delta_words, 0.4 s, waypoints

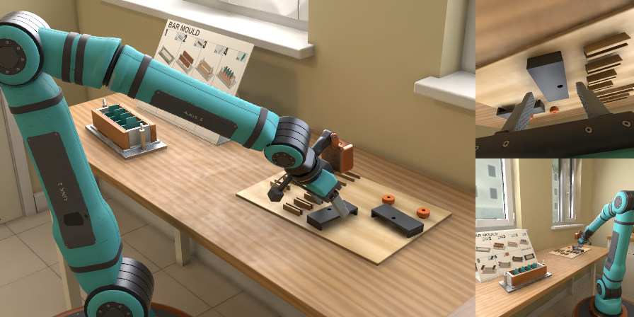R 184 734 1278, 45 83 32, -58 0 82, 70. Camera 1561, -1 43 90, 100 3 0

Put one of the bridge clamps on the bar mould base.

R right 5 down 17 away 3 tipaway 0
